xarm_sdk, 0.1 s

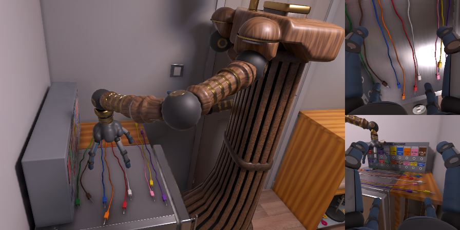R 318 -180 155, 88 45 17, 44 -59 -68, 195, tips 0 -110 179, 109 0 179, 0 109 179, -109 0 179. L 623 236 122, -10 -12 -99, -70 -69 16, 195, tips 0 110 179, 110 0 179, 0 -110 179, -110 0 179. Base. Camera 485 1170 810, -11 -88 -45, -99 7 10
right.set_servo_cartesian([317.9, -179.8, 155.4, -75.9, -45.6, -72.9])
right.set_gripper_position(850)
right.move_thumb(0.0, -109.6, 178.9)
right.move_index(109.4, 0.0, 179.0)
right.move_middle(0.0, 109.4, 179.0)
right.move_ring(-109.4, 0.0, 179.0)
left.set_servo_cartesian([623.5, 236.4, 122.5, 170.8, -1.0, -45.4])
left.set_gripper_position(850)
left.move_thumb(0.0, 109.7, 178.9)
left.move_index(109.7, -0.4, 179.1)
left.move_middle(0.0, -109.8, 178.8)
left.move_ring(-109.8, 0.0, 178.8)
base.move(0.0, 0.0, 0.0)

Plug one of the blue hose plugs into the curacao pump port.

right.set_servo_cartesian([317.9, -179.5, 155.3, -75.8, -45.5, -73.0])
left.set_servo_cartesian([623.6, 282.4, 120.4, 167.6, -3.7, -47.2])
left.move_thumb(0.0, 109.8, 178.8)
left.move_index(109.6, -0.4, 179.2)
base.move(0.0, -0.1, 0.0)
